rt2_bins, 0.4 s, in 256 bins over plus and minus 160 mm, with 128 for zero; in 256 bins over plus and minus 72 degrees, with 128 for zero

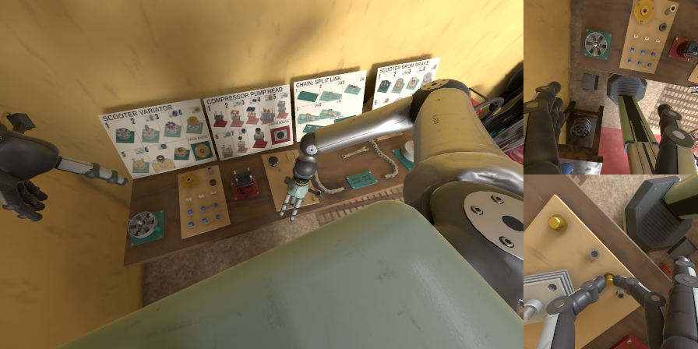R 368 -285 29, -6 6 -100, -66 75 8, 7, tips 0 -15 144, 23 87 141, 0 10 146, -23 89 140. L 415 249 422, 0 0 -100, 0 -100 0, 126, tips 0 76 145, 23 -74 147, 0 -74 147, -23 -74 147. Base. Head -23 57. Camera 119 -28 740, 50 -21 -84, -39 -92 0

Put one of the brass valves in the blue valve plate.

0 129 129 142 128 128 129 255 128 128 128 128 128 128 128 128 128 128 128 128 128 128 128 128 128 128 0 128 128 128 128 128 128 128 128 128 128 128 128 128 128 128 128 128
